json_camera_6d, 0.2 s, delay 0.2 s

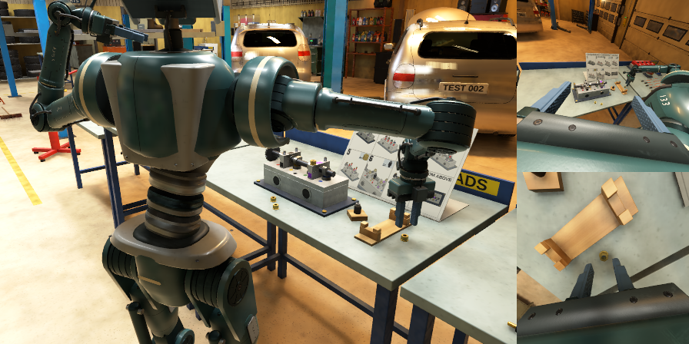R 402 134 1052, 0 94 35, 96 -9 25, 35. L -329 -380 1094, 94 23 26, 17 34 -92, 110. Base. Camera 554, -1 -94 -35
{"right": {"position": [0.402, 0.134, 1.052], "rotation": [-0.263, -0.333, 0.906, 0.965, -0.091, 0.247], "gripper": 0.035}, "left": {"position": [-0.329, -0.380, 1.094], "rotation": [0.301, -0.911, -0.282, 0.169, 0.342, -0.924], "gripper": 0.110}, "base": [0.000, 0.000, 0.000]}

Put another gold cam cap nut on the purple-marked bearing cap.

{"right": {"position": [0.403, 0.146, 1.058], "rotation": [-0.270, -0.339, 0.901, 0.963, -0.100, 0.251], "gripper": 0.035}, "left": {"position": [-0.329, -0.380, 1.094], "rotation": [0.301, -0.911, -0.282, 0.169, 0.342, -0.924], "gripper": 0.110}, "base": [0.000, 0.000, 0.000]}
